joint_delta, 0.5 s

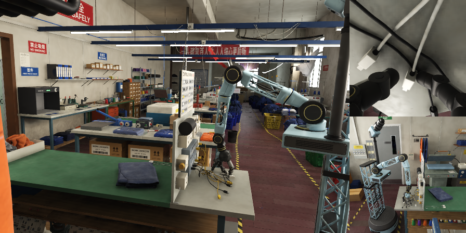R joints -9 61 -10 113 -7 21 34, 556 -57 26, -22 -21 -95, 91 -41 -12, 24, tips 0 -25 176, 30 125 157, 0 23 177, -30 122 159. Torso joints 709. Base. Camera 7 1655 702, 50 -85 -15, -86 -51 3

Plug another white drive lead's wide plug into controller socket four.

R501502501500500500499476t500509500i500501500m500494501r500503497 B500500500
